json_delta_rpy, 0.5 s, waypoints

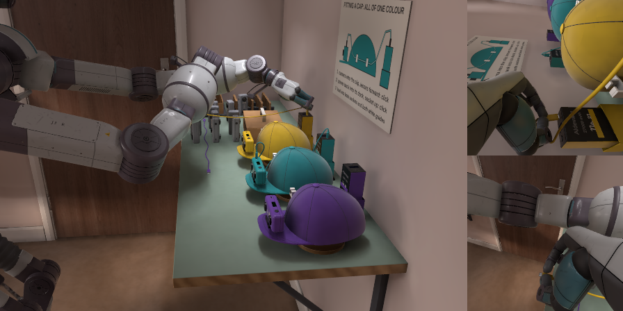R 587 324 168, -43 0 -90, -1 100 0, 0, tips 25 44 134, 27 70 136, 9 56 78. L 1082 309 171, 81 -2 -58, -13 97 -21, 0, tips 24 -49 133, 28 -65 135, 9 -54 84. Base. Camera 669 -1065 573, 9 92 -39, 100 -9 0

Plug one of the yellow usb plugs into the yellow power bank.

{"right": {"position": {"x": 1.3, "y": 0.0, "z": -0.5}, "thumb": {"thumb_x": 1.1, "thumb_y": 5.7, "thumb_z": -2.4}, "index": {"index_x": 0.8, "index_y": -5.1, "index_z": -2.4}, "middle": {"middle_x": 0.0, "middle_y": 0.0, "middle_z": -0.1}}, "left": {"position": {"x": 1.2, "y": 1.4, "z": -12.3}, "rotation": {"roll": -0.1, "pitch": -0.4, "yaw": 6.7}, "thumb": {"thumb_x": 1.3, "thumb_y": -7.4, "thumb_z": -3.8}, "index": {"index_x": 1.4, "index_y": 7.7, "index_z": -3.9}, "middle": {"middle_x": 0.0, "middle_y": -1.0, "middle_z": -4.9}}, "base": {"forward": 0.0, "left": -0.1, "turn_left": 0.0}}
